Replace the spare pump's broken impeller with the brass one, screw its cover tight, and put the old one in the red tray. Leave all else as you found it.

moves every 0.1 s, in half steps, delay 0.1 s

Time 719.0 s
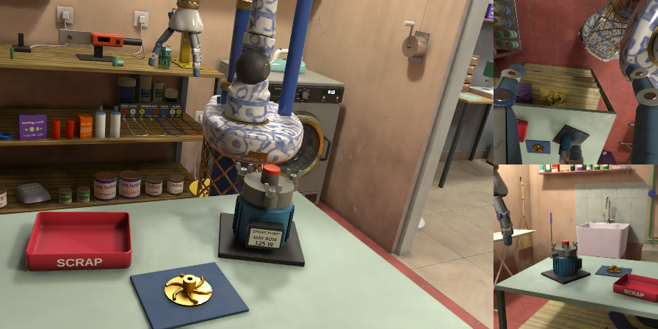C521 R470556561501600500600499506142t500418647i571541647m429541647e520474623

hold
B502498501
B508492505
B515484510
B523476515
B530469518
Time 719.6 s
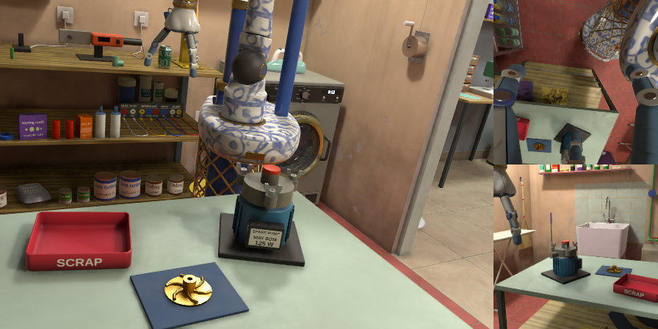C521 R466556554501600500600499509142t500418647i571541647m429541647e515474616

B535463522
B539459525
B543456527
B545454528
B546454528
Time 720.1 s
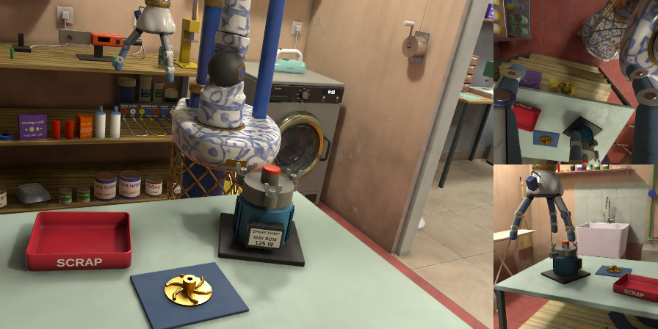C521 R453556524501600500598499519142t500418647i571541647m429541647e495474592

B545455528
B542457527
B538460524
B534465521
B528471517
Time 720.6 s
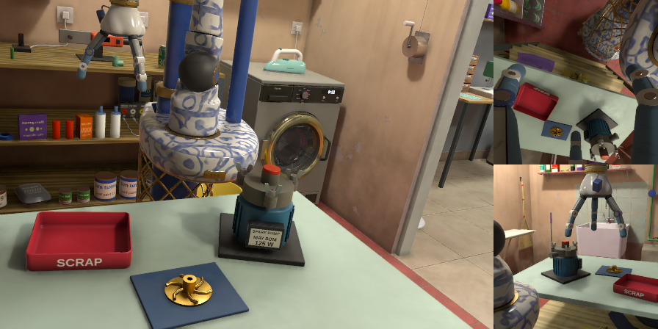C521 R443556494501600500596499528142t500418647i571541647m429541647e479474565

B521478513
B514485509
hold
hold
hold
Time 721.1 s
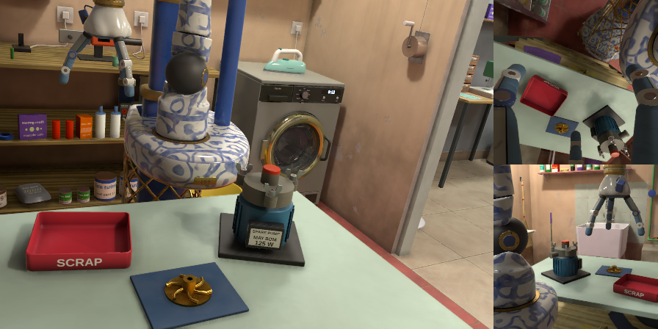C521 R441556485501600500595499531142t500418647i571541647m429541647e474474557

hold
hold
hold
R523500497500506500500t500502500i499499500m501499500
R549500491500512503500t500507500i494497500m506497500
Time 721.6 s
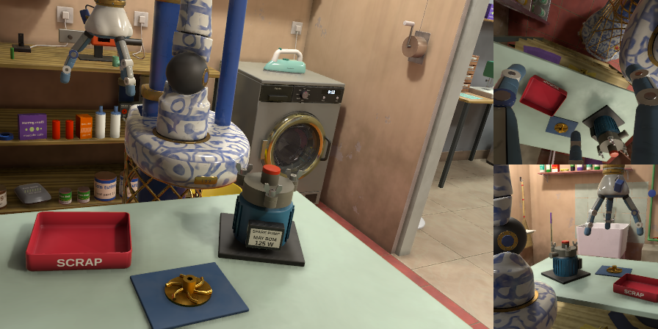C521 R443556485501600500596499529142t500419647i570541647m430541647e475474557

R573500484500518503500t500512500i490494500m510494500
R587498480500522500500t500511500i490495500m510495500
R594500479499524498500t500508499i491495499m509495499
R597500480499526498500t500506500i491495500m509495500
R598500481499526498500t500505500i491494500m509494500
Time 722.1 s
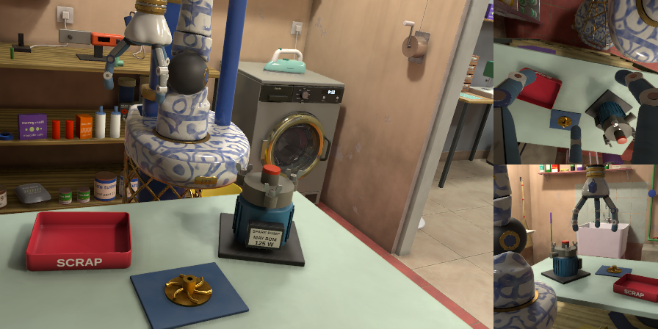C521 R466556480499600500600501508114t500434647i556532647m444532647e476474559

R600500480499526498500t500506500i490494500m510494500
R599500478500526497500t500507500i490494500m510494500
R599500478500524497500t500508500i490494500m510494500
R599500478499524498500t500508500i490494500m510494500
R599500478499526498500t500508500i490494500m510494500
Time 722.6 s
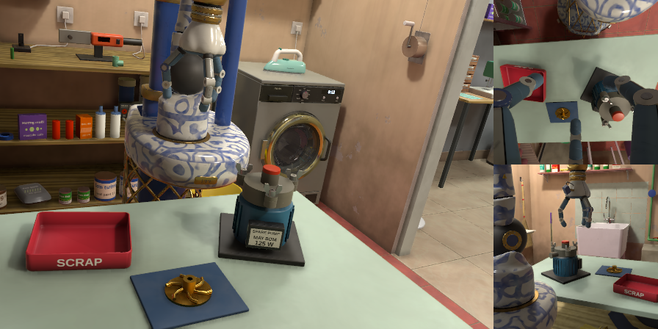C521 R494556474499600500599501484084t500445647i541523647m459523647e477474552

R599500478497526497500t500508500i489494500m511494500
R599500478497526497500t500508500i489494500m511494500
R600502480499526498500t500511500i489494500m511494500
R599506478500524497500t500512500i495497500m505497500
R597512477499524496500t500512500i496498500m504498500
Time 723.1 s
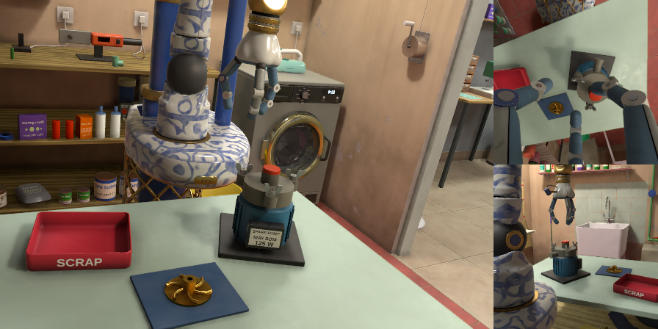C521 R521557469499600500592501460051t500460647i526515647m474515647e480475536

R596520478497526497500t500512500
R587536480499526498500t500510497i485491494m515491494
R573550481499524498500t500502500i499499500m501499500
R549556488499520498500t500504499i496498499m504498499
R523550494499514498500t500500501i507504502m494504502
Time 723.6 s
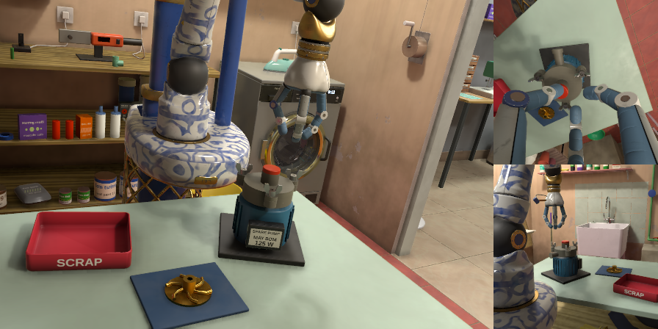C521 R543568465499600501580501440033t500472646i520511645m480511645e488481520

R506530498
R499510498499502498500t500499501i504502501m496502501
hold
hold
R517530504
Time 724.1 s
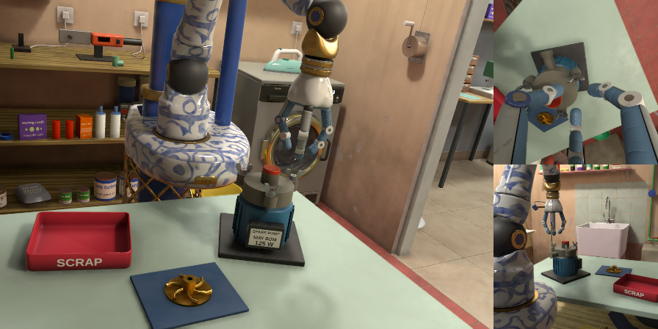C521 R543571464500600500578500438039t500472647i524514646m477514646e489481519

R532558507
R525552505
R507532502
R500524503
R499522498
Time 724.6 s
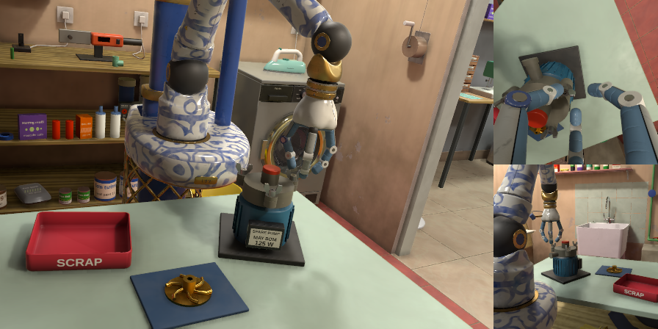C521 R548583466499600500578500438039t500472647i524514646m476514646e493485514

R488514489
R479504478
R486498470
R499498464
R515500467
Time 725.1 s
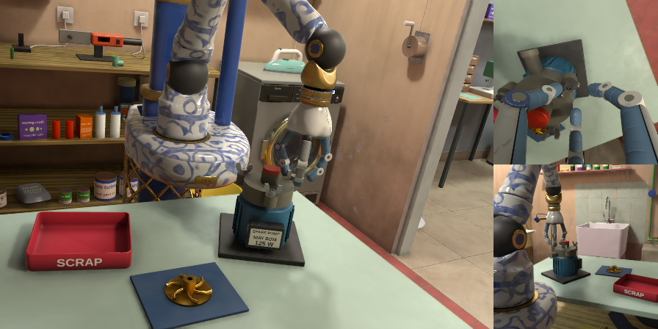C521 R545585460500600500578500438041t500469647i524514646m476514646e492486511

R527500476t500503499
R532498492t500504499
R535500508t500505498
R528500521
R518500532t500504499
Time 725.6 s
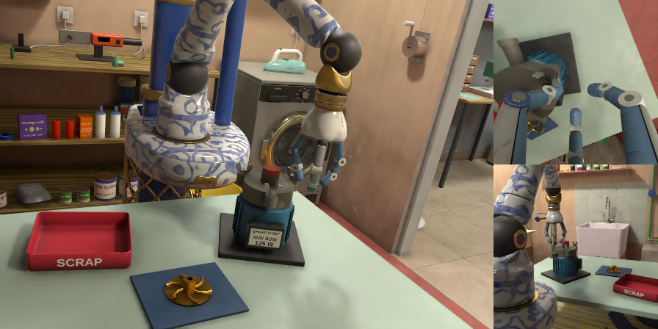C521 R553585459499600500578500438039t500473646i524514646m476514646e497489508

R501500536
R487500534
R475500523t500497501
R466500510t500495501
R464500494t500494502
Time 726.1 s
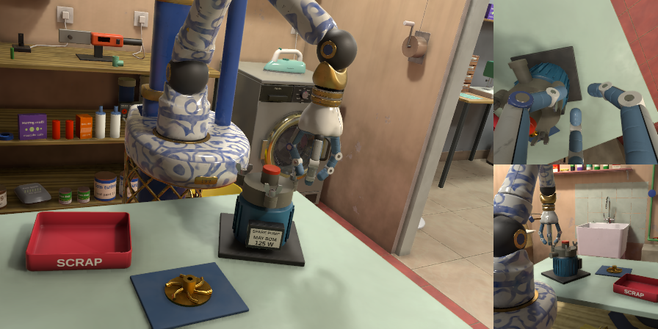C521 R549585465500600500578500438036t500477645i524514646m476514646e494485513

R468500480t500493502
R480500467t500494502
R495500463
R512500467e503516472
R524500475t500503499
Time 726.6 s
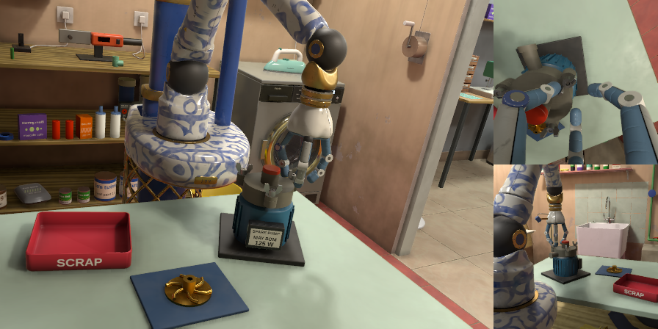C521 R546585459500600500578500438043t500467648i524514646m476514646e493487509

R531500487
R537500504t500506499
R529500520t500506499
R520500530t500506499
R504500536
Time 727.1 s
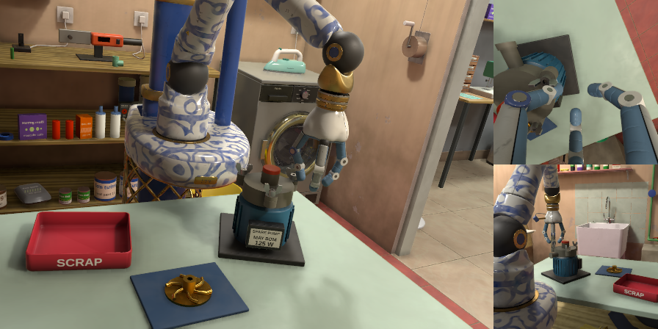C521 R553585460500600500578500438038t500474646i524514646m476514646e496489508

R490500535
R476500525
R467500514t500497500
R465500498t500495501
R468500483t500494501
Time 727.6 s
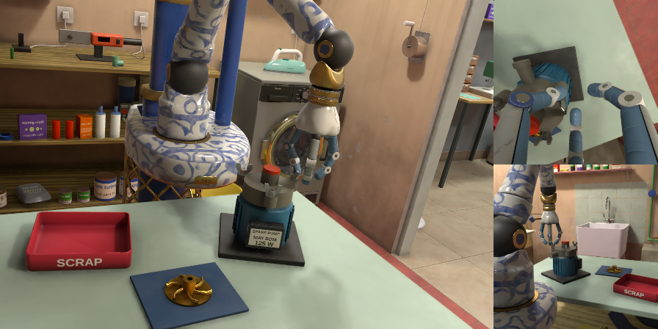C521 R548585465500600500578500438037t500476645i524514646m476514646e492485513

R477500469t500494501
R489500462t500496501
R509500464
R524500472
R531498487t500503499
